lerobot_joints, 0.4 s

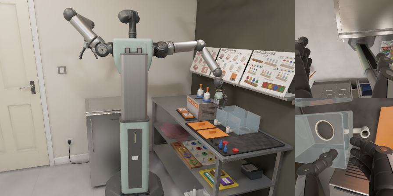R joints -46 105 -78 86 35 -1 3, -9 -773 170, 4 -24 -97, -17 95 -24, 24, tips 0 -22 145, 23 20 147, 0 20 147, -23 20 147. L joints 0 137 9 120 -68 43 -137, 392 399 564, 0 0 -100, 0 -100 0, 126, tips 0 76 145, 23 -74 147, 0 -74 147, -23 -74 147. Torso joints 937. Base. Camera -1637 84 728, 96 -12 -27, -12 -99 1
{"right_j1.pos": -46.4, "right_j2.pos": 104.6, "right_j3.pos": -77.9, "right_j4.pos": 85.8, "right_j5.pos": 35.2, "right_j6.pos": -0.7, "right_j7.pos": 3.0, "right_grip.pos": 19, "right_thumb_x.pos": 0.0, "right_thumb_y.pos": -21.8, "right_thumb_z.pos": 144.7, "right_index_x.pos": 23.0, "right_index_y.pos": 20.1, "right_index_z.pos": 146.6, "right_middle_x.pos": 0.0, "right_middle_y.pos": 20.4, "right_middle_z.pos": 146.6, "right_ring_x.pos": -23.0, "right_ring_y.pos": 20.3, "right_ring_z.pos": 146.7, "left_j1.pos": 0.3, "left_j2.pos": 136.5, "left_j3.pos": 9.4, "left_j4.pos": 120.5, "left_j5.pos": -68.5, "left_j6.pos": 43.3, "left_j7.pos": -137.0, "left_grip.pos": 100, "left_thumb_x.pos": 0.0, "left_thumb_y.pos": 75.7, "left_thumb_z.pos": 144.9, "left_index_x.pos": 23.0, "left_index_y.pos": -74.1, "left_index_z.pos": 146.5, "left_middle_x.pos": 0.0, "left_middle_y.pos": -74.1, "left_middle_z.pos": 146.5, "left_ring_x.pos": -23.0, "left_ring_y.pos": -74.1, "left_ring_z.pos": 146.5, "t1.pos": 936.7, "forward.pos": 0.0, "left.pos": 0.0, "turn_left.pos": 0.0}

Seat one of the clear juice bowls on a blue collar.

{"right_j1.pos": -46.1, "right_j2.pos": 102.8, "right_j3.pos": -76.7, "right_j4.pos": 83.9, "right_j5.pos": 33.8, "right_j6.pos": -0.2, "right_j7.pos": 2.5, "right_grip.pos": 19, "right_thumb_x.pos": 0.0, "right_thumb_y.pos": -22.3, "right_thumb_z.pos": 143.9, "right_index_x.pos": 23.0, "right_index_y.pos": 20.2, "right_index_z.pos": 146.6, "right_middle_x.pos": 0.0, "right_middle_y.pos": 20.5, "right_middle_z.pos": 146.7, "right_ring_x.pos": -23.0, "right_ring_y.pos": 20.4, "right_ring_z.pos": 146.7, "left_j1.pos": 0.4, "left_j2.pos": 136.5, "left_j3.pos": 9.4, "left_j4.pos": 120.6, "left_j5.pos": -68.5, "left_j6.pos": 43.3, "left_j7.pos": -136.9, "left_grip.pos": 100, "left_thumb_x.pos": 0.0, "left_thumb_y.pos": 75.7, "left_thumb_z.pos": 144.9, "left_index_x.pos": 23.0, "left_index_y.pos": -74.1, "left_index_z.pos": 146.5, "left_middle_x.pos": 0.0, "left_middle_y.pos": -74.1, "left_middle_z.pos": 146.5, "left_ring_x.pos": -23.0, "left_ring_y.pos": -74.1, "left_ring_z.pos": 146.5, "t1.pos": 936.7, "forward.pos": 0.1, "left.pos": -0.1, "turn_left.pos": 0.0}
